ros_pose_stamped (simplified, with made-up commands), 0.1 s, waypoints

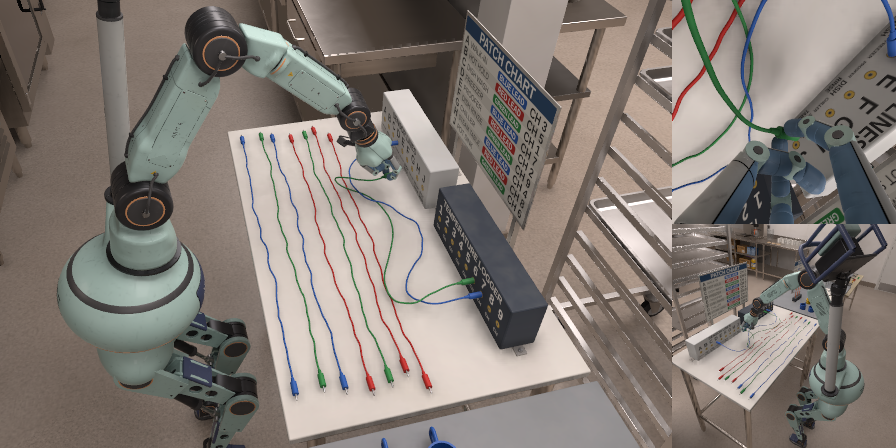R 548 82 88, 43 11 -90, 87 22 44, 17, tips 0 28 101, 12 2 143, -10 0 142. Base. Camera 132 -1050 1037, 18 71 -68, 97 -24 0
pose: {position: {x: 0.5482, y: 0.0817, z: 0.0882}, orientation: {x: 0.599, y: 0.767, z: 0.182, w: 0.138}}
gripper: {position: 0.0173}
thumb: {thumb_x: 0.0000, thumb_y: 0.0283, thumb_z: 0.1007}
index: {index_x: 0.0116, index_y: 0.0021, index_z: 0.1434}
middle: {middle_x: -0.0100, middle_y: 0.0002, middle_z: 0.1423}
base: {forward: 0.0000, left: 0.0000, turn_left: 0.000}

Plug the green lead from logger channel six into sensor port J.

pose: {position: {x: 0.5553, y: 0.0668, z: 0.0833}, orientation: {x: 0.628, y: 0.744, z: 0.176, w: 0.146}}
gripper: {position: 0.0025}
thumb: {thumb_x: 0.0000, thumb_y: 0.0283, thumb_z: 0.1012}
index: {index_x: -0.0071, index_y: -0.0004, index_z: 0.1330}
middle: {middle_x: 0.0078, middle_y: -0.0008, middle_z: 0.1318}
base: {forward: 0.0003, left: 0.0000, turn_left: 0.001}
